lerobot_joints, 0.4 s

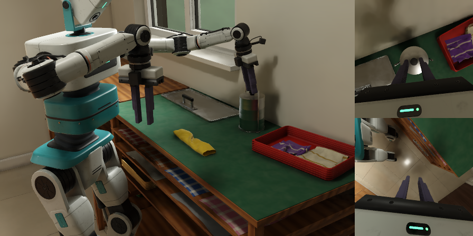R joints 102 41 -82 110 -76 102 -19, 402 -162 262, 0 0 -100, 100 1 0, 29. L joints 74 56 -58 71 65 -98 52, 565 485 181, 16 14 -98, 67 -74 0, 38. Torso joints 379. Base. Camera 1006 -1166 702, -41 84 -35, 91 42 -5
{"right_j1.pos": 101.8, "right_j2.pos": 41.5, "right_j3.pos": -81.9, "right_j4.pos": 110.5, "right_j5.pos": -75.8, "right_j6.pos": 101.8, "right_j7.pos": -19.3, "right_grip.pos": 23, "left_j1.pos": 74.1, "left_j2.pos": 55.5, "left_j3.pos": -57.6, "left_j4.pos": 71.4, "left_j5.pos": 65.1, "left_j6.pos": -97.5, "left_j7.pos": 51.6, "left_grip.pos": 30, "t1.pos": 378.9, "forward.pos": 0.0, "left.pos": 0.0, "turn_left.pos": 0.0}

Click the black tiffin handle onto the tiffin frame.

{"right_j1.pos": 101.8, "right_j2.pos": 41.5, "right_j3.pos": -81.9, "right_j4.pos": 110.6, "right_j5.pos": -75.7, "right_j6.pos": 101.8, "right_j7.pos": -19.3, "right_grip.pos": 23, "left_j1.pos": 75.4, "left_j2.pos": 58.0, "left_j3.pos": -55.9, "left_j4.pos": 78.0, "left_j5.pos": 67.2, "left_j6.pos": -101.9, "left_j7.pos": 52.2, "left_grip.pos": 30, "t1.pos": 378.9, "forward.pos": 0.0, "left.pos": 0.0, "turn_left.pos": 0.0}
